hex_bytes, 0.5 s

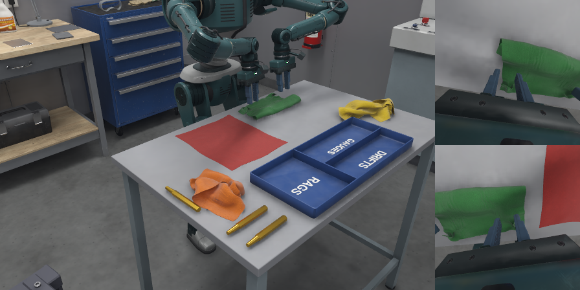R 128 610 1435, 10 99 -8, -67 1 -74, 28. L 266 609 1556, 10 99 -11, -74 0 -67, 33. Base. Camera 665, -1 49 87, 100 2 0

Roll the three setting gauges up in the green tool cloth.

8137637FE81E79D453C5E8CC59378B80879E805B2B800800800
